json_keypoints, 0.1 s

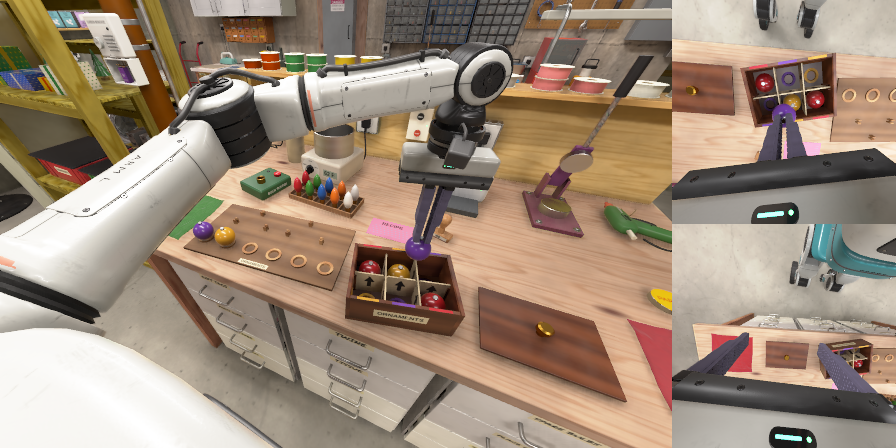R 332 -243 331, 0 0 -100, 0 100 0, 128. L 516 51 158, -1 0 -100, -30 95 1, 8. Base. Camera 145 40 465, 68 36 -64, 47 -88 0
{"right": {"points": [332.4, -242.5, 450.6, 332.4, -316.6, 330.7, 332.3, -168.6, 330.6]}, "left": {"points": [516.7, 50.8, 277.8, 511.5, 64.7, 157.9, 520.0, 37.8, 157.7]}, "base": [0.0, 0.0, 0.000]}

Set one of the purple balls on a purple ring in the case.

{"right": {"points": [332.2, -242.5, 450.7, 332.3, -316.5, 330.7, 332.2, -168.5, 330.7]}, "left": {"points": [523.0, 20.9, 272.0, 519.2, 33.1, 151.9, 526.8, 8.7, 152.0]}, "base": [-0.2, 0.0, 0.000]}
